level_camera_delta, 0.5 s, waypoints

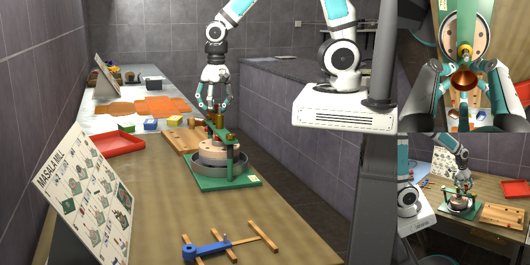R 55 306 1269, -1 100 0, -78 -1 62, 50, tips 0 -30 147, 31 -9 146, 20 28 146, -20 28 147, -31 -10 146. Base. Camera 1375, 0 30 95, 100 1 0

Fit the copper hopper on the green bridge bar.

R500519500500500500485t500513495i487505494m490484493r510484493l515507493 B500500500
